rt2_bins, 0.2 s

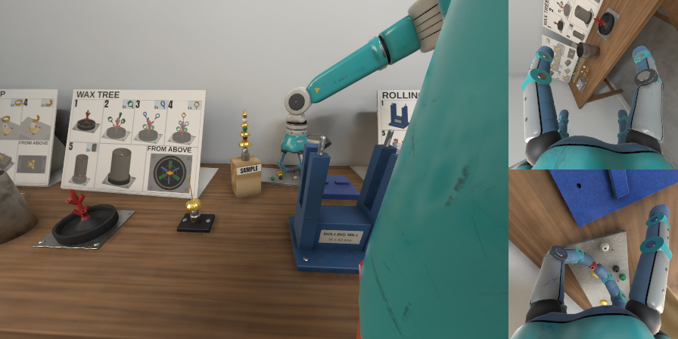R 350 -558 27, 0 0 -100, 56 83 0, 7, tips 0 -10 111, 88 0 115, 0 10 111, -88 0 115. L 387 241 323, 62 -54 -57, -78 -49 -38, 126, tips 0 73 123, 73 0 123, 0 -73 123, -73 0 123. Base. Head -53 26. Camera 132 -73 286, 55 -71 -44, -79 -61 0

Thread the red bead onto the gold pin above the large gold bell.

0 129 130 154 127 127 136 255 128 129 128 125 128 129 128 128 128 131 128 130 128 128 128 128 128 128 0 128 128 128 128 128 128 128 128 128 128 128 128 128 128 128 128 128
